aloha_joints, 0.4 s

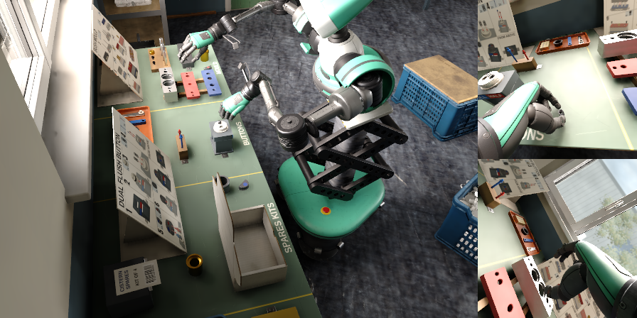R joints 84 85 -67 121 46 -29 22, 618 -293 169, 60 -9 -79, 70 52 48, 61, tips 15 9 124, 24 85 126, 6 84 125, -10 40 66, -21 39 59. L joints 93 20 -92 113 32 -88 123, 505 -83 20, 13 -36 -93, -94 -35 0, 7, tips 15 -31 124, 15 -62 126, 6 -43 74, -10 -41 66, -21 -39 60. Torso joints 115. Base. Camera 776 1194 1047, -18 -69 -70, -97 24 0
[1.617, 0.344, -1.608, 1.978, 0.555, -1.533, 2.152, 0.07, 0.015, -0.031, 0.124, 0.015, -0.062, 0.126, 0.006, -0.043, 0.074, -0.010, -0.041, 0.066, -0.021, -0.039, 0.060, 1.473, 1.488, -1.164, 2.116, 0.799, -0.508, 0.390, 0.63, 0.015, 0.009, 0.124, 0.024, 0.085, 0.126, 0.006, 0.084, 0.125, -0.010, 0.040, 0.066, -0.021, 0.039, 0.059, 0.115, 0.000, 0.000, 0.000]

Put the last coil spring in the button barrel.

[1.617, 0.344, -1.607, 1.978, 0.555, -1.533, 2.152, 0.00, 0.015, -0.038, 0.124, 0.017, -0.052, 0.126, 0.006, -0.043, 0.073, -0.010, -0.041, 0.066, -0.021, -0.039, 0.060, 1.473, 1.488, -1.164, 2.116, 0.799, -0.508, 0.390, 0.63, 0.015, 0.009, 0.124, 0.023, 0.085, 0.125, 0.006, 0.085, 0.125, -0.010, 0.040, 0.066, -0.021, 0.039, 0.059, 0.115, 0.000, 0.000, 0.000]
